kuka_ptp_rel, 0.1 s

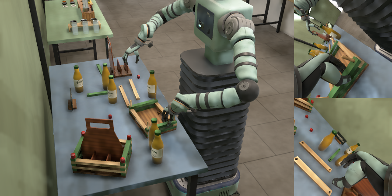R joints 22 57 -41 126 51 -92 90, 402 -232 173, 0 0 -100, 100 -3 0, 43, tips 13 12 104, 18 67 105, 3 67 105. L joints 18 61 -50 104 93 -42 -52, 349 229 55, 20 1 -98, -10 99 -2, 15, tips 13 -25 104, 17 -52 106, 4 -52 105. Torso joints 377. Base. Camera 802 1418 1019, -24 -81 -54, -96 29 -1

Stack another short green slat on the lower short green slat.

R: GRIP(43.4)
L: PTP_REL {A1 0.00, A2 0.03, A3 0.00, A4 0.05, A5 -0.02, A6 0.00, A7 0.05}
L: GRIP(0.6)
L: SET_thumb({thumb_x -0.3, thumb_y 6.1, thumb_z 2.0})
L: SET_index({index_x 0.2, index_y -4.7, index_z 1.8})
L: SET_middle({middle_x -0.1, middle_y -3.2, middle_z 1.3})
